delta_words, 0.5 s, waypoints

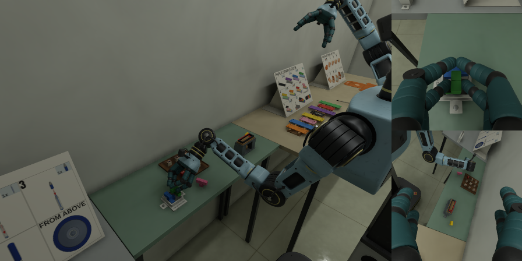R 472 124 992, -56 64 -52, -82 -41 39, 112, tips 19 -66 131, 19 66 131, -19 66 131, -19 -66 131. L -69 616 636, -57 62 -54, -68 0 73, 0, tips 19 6 130, 19 -7 130, -19 -15 131, -19 13 131. Base. Camera 688, 1 51 86, 100 -2 0

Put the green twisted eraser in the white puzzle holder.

R right 0 tipaway 0 L right 1 down 10 tipnear 1 ccw 1t500498499i500503498m500506498r500494498 B500500500
